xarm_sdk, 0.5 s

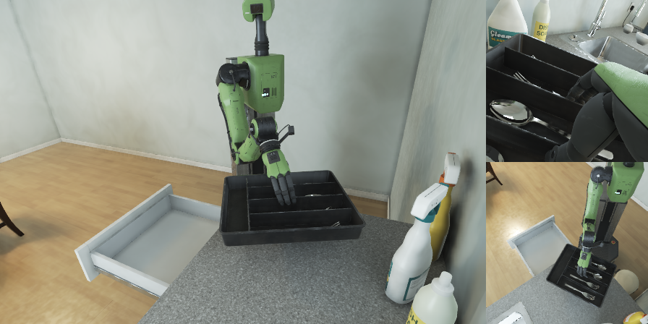R 627 -155 1033, 19 22 -96, 94 -33 11, 66, tips 16 6 125, 20 86 125, 3 87 125, -13 88 122. Camera 1240 -481 1471, -86 26 -43, 32 95 -6
arm.set_servo_cartesian([627.3, -155.3, 1033.2, 173.3, -15.8, 72.2])
arm.set_gripper_position(583)
arm.move_thumb(15.9, 5.9, 124.6)
arm.move_index(20.0, 86.5, 125.3)
arm.move_middle(3.3, 87.1, 125.2)
arm.move_ring(-13.2, 87.8, 121.9)

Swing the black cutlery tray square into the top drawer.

arm.set_servo_cartesian([627.1, -156.5, 1084.5, 172.9, -15.8, 72.4])
arm.set_gripper_position(456)
arm.move_thumb(16.7, 51.9, 113.7)
arm.move_index(20.0, 61.0, 122.1)
arm.move_middle(4.0, 73.0, 123.0)
arm.move_ring(-12.5, 82.2, 121.8)
